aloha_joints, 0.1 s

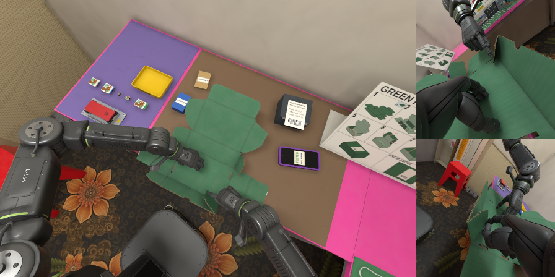R joints 80 39 -100 106 97 -43 -32, 438 -34 839, 0 0 -100, -1 100 0, 0, tips 28 65 79, 24 93 101, 4 34 53, -8 31 49, -18 31 46. L joints 62 57 -83 109 85 -44 -21, 457 147 817, -3 -2 -100, -40 92 0, 48, tips 13 -10 105, 18 -70 105, 3 -70 105, -11 -71 102, -22 -69 93. Torso joints 682. Base. Camera 390 22 1556, 26 18 -95, 64 -77 2
[1.081, 1.000, -1.441, 1.901, 1.482, -0.774, -0.359, 0.59, 0.013, -0.010, 0.105, 0.018, -0.070, 0.105, 0.003, -0.070, 0.105, -0.011, -0.071, 0.102, -0.022, -0.069, 0.093, 1.396, 0.684, -1.754, 1.843, 1.687, -0.748, -0.560, 0.00, 0.028, 0.065, 0.079, 0.024, 0.093, 0.101, 0.004, 0.034, 0.053, -0.008, 0.031, 0.049, -0.018, 0.031, 0.046, 0.682, 0.000, 0.000, 0.000]

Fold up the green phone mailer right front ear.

[1.075, 0.992, -1.447, 1.887, 1.485, -0.777, -0.365, 0.66, 0.013, -0.008, 0.105, 0.017, -0.070, 0.105, 0.003, -0.077, 0.107, -0.011, -0.070, 0.102, -0.023, -0.072, 0.092, 1.400, 0.716, -1.720, 1.783, 1.767, -0.787, -0.654, 0.00, 0.028, 0.066, 0.080, 0.025, 0.094, 0.101, 0.004, 0.034, 0.053, -0.008, 0.032, 0.049, -0.018, 0.031, 0.046, 0.681, 0.000, 0.000, 0.000]
